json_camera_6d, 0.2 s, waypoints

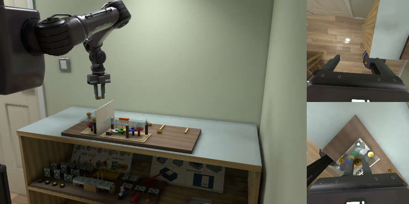R -282 -28 1371, 0 97 26, 82 -15 55, 24. L -799 -170 1461, 0 97 25, 95 8 -31, 110. Base. Camera 497, 0 -97 -25
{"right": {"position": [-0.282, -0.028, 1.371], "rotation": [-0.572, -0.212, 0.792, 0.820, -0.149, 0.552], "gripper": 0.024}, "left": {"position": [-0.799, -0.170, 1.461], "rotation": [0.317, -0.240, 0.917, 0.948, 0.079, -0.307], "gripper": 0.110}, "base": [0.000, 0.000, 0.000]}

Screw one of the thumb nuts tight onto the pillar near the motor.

{"right": {"position": [-0.211, 0.004, 1.283], "rotation": [-0.927, -0.095, 0.362, 0.375, -0.234, 0.897], "gripper": 0.000}, "left": {"position": [-0.799, -0.169, 1.462], "rotation": [0.317, -0.241, 0.917, 0.949, 0.080, -0.306], "gripper": 0.110}, "base": [0.000, 0.000, 0.001]}
